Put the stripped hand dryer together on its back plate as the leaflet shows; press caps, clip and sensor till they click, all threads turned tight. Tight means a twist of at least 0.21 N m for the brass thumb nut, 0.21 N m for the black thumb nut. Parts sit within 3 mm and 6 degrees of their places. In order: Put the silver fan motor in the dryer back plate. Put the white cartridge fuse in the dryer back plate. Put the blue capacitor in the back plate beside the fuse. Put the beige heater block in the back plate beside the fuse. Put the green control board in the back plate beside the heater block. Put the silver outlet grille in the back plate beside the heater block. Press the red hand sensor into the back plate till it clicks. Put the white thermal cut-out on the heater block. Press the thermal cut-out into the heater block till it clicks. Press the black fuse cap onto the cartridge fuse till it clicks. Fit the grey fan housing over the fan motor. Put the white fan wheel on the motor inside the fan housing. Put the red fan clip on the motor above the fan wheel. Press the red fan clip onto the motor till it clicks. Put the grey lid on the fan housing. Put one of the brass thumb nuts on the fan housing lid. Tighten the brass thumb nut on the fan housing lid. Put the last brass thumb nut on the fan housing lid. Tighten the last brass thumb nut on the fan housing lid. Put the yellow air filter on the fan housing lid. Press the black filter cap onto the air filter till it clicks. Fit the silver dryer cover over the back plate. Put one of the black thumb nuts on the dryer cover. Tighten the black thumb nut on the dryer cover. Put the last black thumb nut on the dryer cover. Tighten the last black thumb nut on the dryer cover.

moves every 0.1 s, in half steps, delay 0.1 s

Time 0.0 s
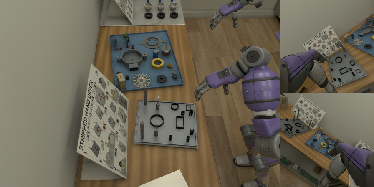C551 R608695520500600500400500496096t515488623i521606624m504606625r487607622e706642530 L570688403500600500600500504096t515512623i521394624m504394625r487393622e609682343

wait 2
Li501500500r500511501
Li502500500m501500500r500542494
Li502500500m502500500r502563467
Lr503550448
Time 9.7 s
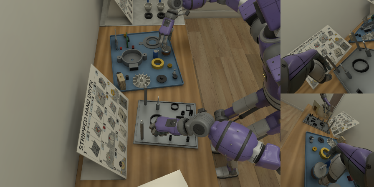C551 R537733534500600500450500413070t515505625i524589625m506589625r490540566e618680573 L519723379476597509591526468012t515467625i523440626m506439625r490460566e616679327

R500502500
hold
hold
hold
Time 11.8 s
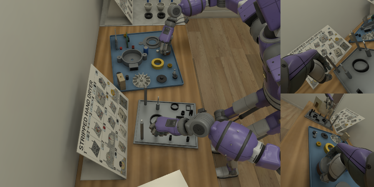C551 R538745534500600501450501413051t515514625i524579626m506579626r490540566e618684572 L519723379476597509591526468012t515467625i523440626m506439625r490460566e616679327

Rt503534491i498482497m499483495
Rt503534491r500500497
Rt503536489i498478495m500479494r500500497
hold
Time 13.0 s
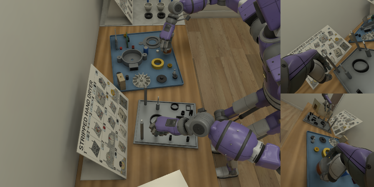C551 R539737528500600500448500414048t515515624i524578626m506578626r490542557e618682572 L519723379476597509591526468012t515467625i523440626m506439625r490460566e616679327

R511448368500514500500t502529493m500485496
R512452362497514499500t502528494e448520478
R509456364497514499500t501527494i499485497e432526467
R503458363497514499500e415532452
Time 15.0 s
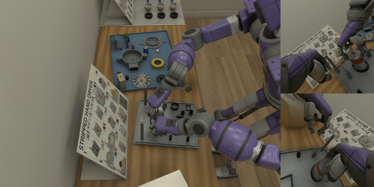C551 R519735412501600500417501444048t516515624i524577625m506577626r490543556e565697495 L519723379476597509591526468012t515467625i523440626m506439625r490460566e616679327

R501514502t501531492
hold
hold
hold
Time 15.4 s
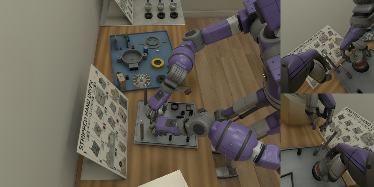C551 R519738412501600499417501444048t515515624i524577625m506577626r490543556e566700496 L519723379476597509591526468012t515467625i523440626m506439625r490460566e616679327

R498500501504500502500
R497504499505500504500
R497504499
R500504500501500502500
R501504502
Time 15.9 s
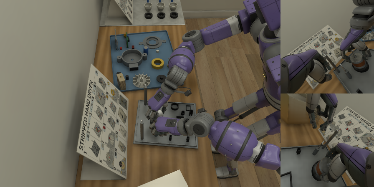C551 R519740412499600502418500443048t515515624i524577625m506578626r490543556e566700495 L519723379476597509591526468012t515467625i523440626m506439625r490460566e616679327

R500504500
R500504500
R500504500
hold
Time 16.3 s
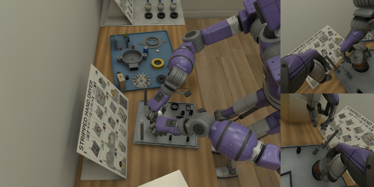C551 R519741412499600502417500444048t515515624i524577625m506578626r490543556e567701495 L519723379476597509591526468012t515467625i523440626m506439625r490460566e616679327

hold
hold
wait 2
R500502500
R500508500
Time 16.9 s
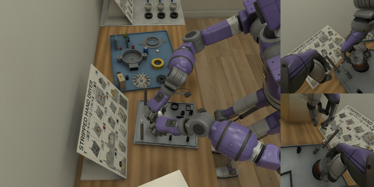C551 R519742412499600502417500444048t515515624i524577625m506578626r490543556e567701495 L519723379476597509591526468012t515467625i523440626m506439625r490460566e616679327

R502510499
R502506499
Ri497484497m501485495
hold
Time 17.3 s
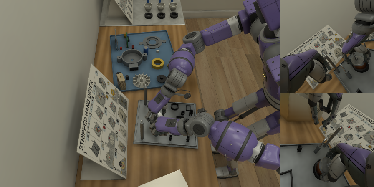C551 R519744412499600502417500443048t515515624i524577625m506578626r490543556e567702495 L519723379476597509591526468012t515467625i523440626m506439625r490460566e616679327

hold
R500500500t501516498i499492499m500492498
Rt500501500i501500500m499500500
Rt500499500i500501500m500501500
Rt500499500i500502500m500501500
Rt500499500i500502500m500502500
Rt500498500i500502500m500503500
Rt500492500i500507500m500508500r500499504
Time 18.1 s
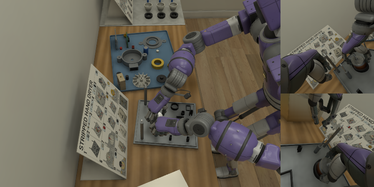C551 R519744412499600502417500443054t515512625i524580625m506580626r490543556e567702495 L519723379476597509591526468012t515467625i523440626m506439625r490460566e616679327

Rt500493500i500507500r500499505
Rt500496500i500505500r500499505
Rr500499505
R500486500t500501500r500499505
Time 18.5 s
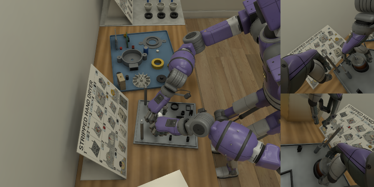C551 R519744412499600502417500443067t515505625i524587626m506588626r490542561e567702495 L519723379476597509591526468012t515467625i523440626m506439625r490460566e616679327

R500462500r500499504
R502430506m500499500 L509500511
R506404520t500507500i499497500m500496499r500499500e480454520 L526500531
R515402543500496500500t500504500i500496500m500496500r500500501 L547500555
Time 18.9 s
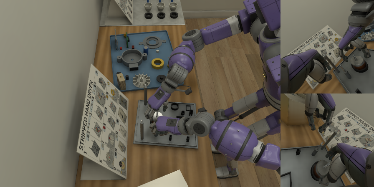C551 R519735413499600502417500444066t515506625i524587626m506587626r490540566e566699496 L520723381476597509591526468012t515467625i523440626m506439625r490460566e616679327

R525422569500492500500t500510500i500495500m500495500r500500499 L564498578
R532452588502490499500t500500499i500499500m500498500r500500501 L566500581500502500500
R533464597501490497500t500503500i500498500m500497500 L557500571
R535474596501490497500t501512499i499492500m500492499r500500498 L535500544
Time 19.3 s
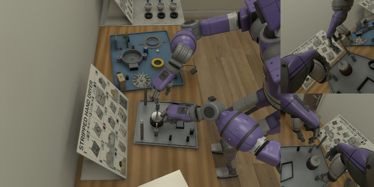C551 R524720427498600502420499439055t515513624i524583626m506582625r490540566e564693508 L532723395475596509591526467012t515467625i523440626m506439625r490460566e617680327

R534480595499490498500t500502500i500495500m500496500r500501500 L515500519
R536486598501490497500t500502500i500495500m500496500r500500501e534494599
R534494599501490497500t500503500m500498500r500500501e542492596
R534502595501490497500t500501500i500498500e549496592
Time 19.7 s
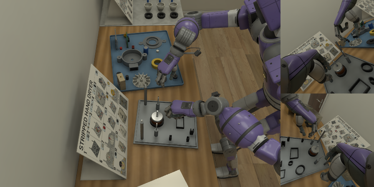C551 R531716447499600501425500434044t515518624i523577626m506576625r490540566e570693528 L535723399476597509591526467012t515467625i523440626m506439625r490460566e616681327

R534508595499490498500t500504499i500496499m500497499e560498590
R534516595499490498500t500513497i499491498m500493498r500500497
R533522597499490498500t499503500i500496500m500496500r500499500 L500498500
R534530595501490497500t499501501i500498501m500497501r500500501
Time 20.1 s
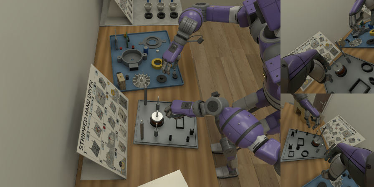C551 R538718466499600500430499429028t516527623i523570624m506571624r490540564e582692547 L535723399476597509591526467012t515467625i523440626m506439625r490460566e616681327

R534532595501490497500t500498502i501498501m500498502
R533536593502490499500t500502501i500496500m500497501
R531540589500492500500t500502500i500498500m500499500
R525548569499494498500t501511497i499494499m500494498r500500498
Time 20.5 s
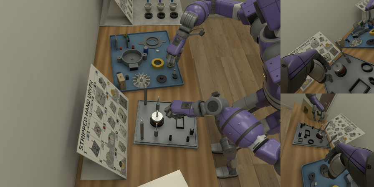C551 R545725485499600500435500424026t515526625i524567625m506568626r490540566e600690563 L535723399476597509591526467012t515467625i523440626m506439625r490460566e616681327

R513554535t500502500i500498500m500497500r501500500
R504546510t500505499i500498499m500498499r500500499
R500524500t499496501i501501500m500501501r500500501
hold
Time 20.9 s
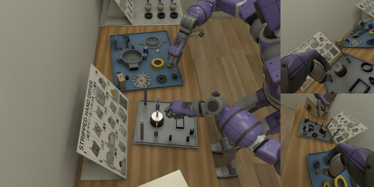C551 R547734492500600500436500423018t515532624i523564625m506565624r490540565e610688568 L535723399476597509591526467012t515467625i523440626m506439625r490460566e616681327

Ri500501501
hold
hold
R500516500
R500530500
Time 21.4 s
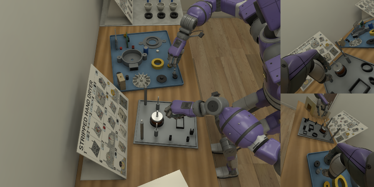C551 R547734492500600500436500423022t515529624i523565626m506566625r490540566e610688568 L535723399476597509591526467012t515467625i523440626m506439625r490460566e616681327

R500540500
R500538500501500502500
R500536500
R500530500
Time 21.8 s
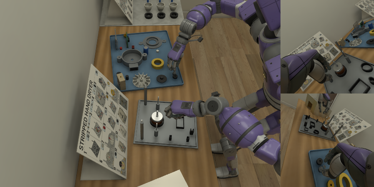C551 R547742492500600500436500423022t515529624i523565626m506566625r490540566e610691568 L535723399476597509591526467012t515467625i523440626m506439625r490460566e616681327

R500520500e497498499
Re498496501
hold
Rt500502500i500497500m500497500
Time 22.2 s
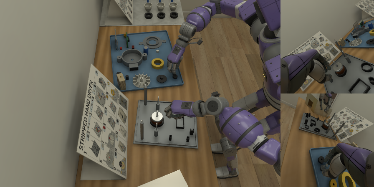C551 R547745492499600500436500423022t515529624i523565626m506566625r490540566e610691567 L535723399476597509591526467012t515467625i523440626m506439625r490460566e616681327

Rt500505500i500494500m500495500
Rm500495500
Rt500504500i500494500m500495500
Rt500504500i500494500m500495500
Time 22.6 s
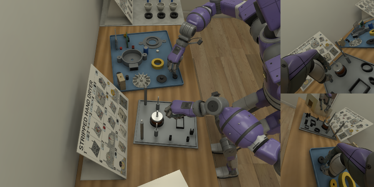C551 R547745492499600500436500423012t515533624i523560626m506561625r490540566e610692567 L535723399476597509591526467012t515467625i523440626m506439625r490460566e616681327

Ri500494500m500495500
Rt500504500i500494499m500495499
Rt500504500i500495499m500495499
Rt500501499i500498499m500499499
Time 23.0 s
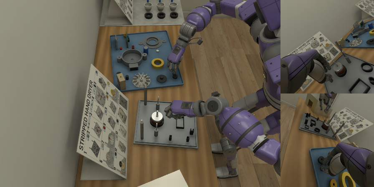C551 R547745492499600500436500423003t515536625i524553626m506555625r490540566e610692567 L535723399476597509591526467012t515467625i523440626m506439625r490460566e616681327

Rt501506498i499498499m500498499r500500498
Rt501507497i499498499r500500497
Rt501507498i499497499m500497499r500500497
Rr500500497
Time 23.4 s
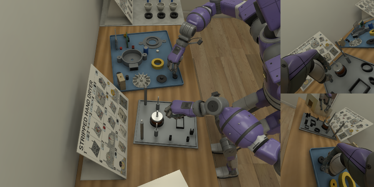C551 R547745492499600500436500423002t515537624i524553625m506555625r490540564e610692567 L535723399476597509591526467012t515467625i523440626m506439625r490460566e616681327

Rr500500497
Rr500500497
R500496500r500500497
R500472500
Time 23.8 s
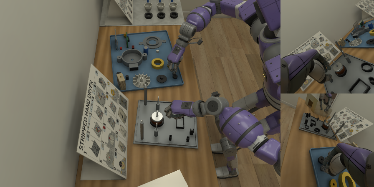C551 R547745492499600500436500423001t515537624i524552625m506555625r490540560e610692567 L535723399476597509591526467012t515467625i523440626m506439625r490460566e616681327

R500446493
R503440453502504499500r500501499
R505450407502510499500
R506466371500514500500
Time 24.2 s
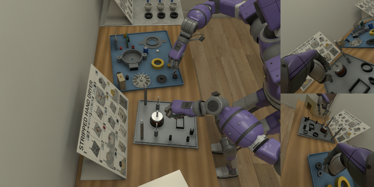C551 R548736486500600501435501424001t515537624i524552625m506555625r490541558e608691567 L535722399476597509591526467012t515467625i523440626m506439625r490460566e616681327

R507478358500516500500m500496498r500501499
R510484352500518500500e393554380
R509488354501518502500e402540368
R509490354501516502500
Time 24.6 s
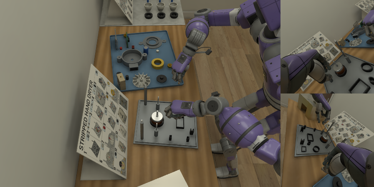C551 R549731458500600501426501432001t515537624i524552625m506555625r490542557e588702548 L535723399476597509591526467012t515467625i523440626m506439625r490460566e616681327

R511494356501516502500
R509500364501516502500
R507510377500514500500
R506532420498508501500
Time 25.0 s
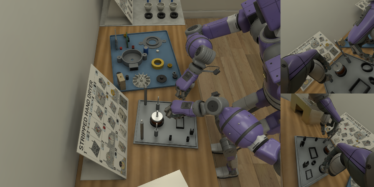C551 R551731429500600502419501441001t515537624i524552625m506555625r490542557e573708518 L535723399476597509591526467012t515467625i523440626m506439625r490460566e616681327

R503546472e508518483
R502538499
R499516503
R500502500500500500500
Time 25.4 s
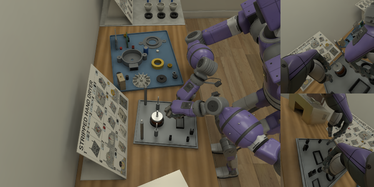C551 R552737423499600502418500443001t515537624i524552625m506555625r490542557e573711508 L535723399476597509591526467012t515467625i523440626m506439625r490460566e616681327

R500500500
hold
hold
R500504500499500503500
R499508498500500504500
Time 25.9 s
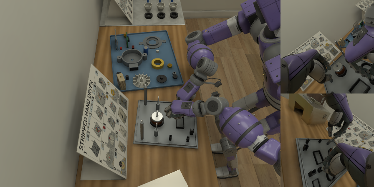C551 R552738422499600502418501443001t515537624i524552625m506555625r490542557e573711508 L535722399476597509591526467012t515467625i523440626m506439625r490460566e616681327

R499510498
R499508498499498503500
R500508500
R500506500
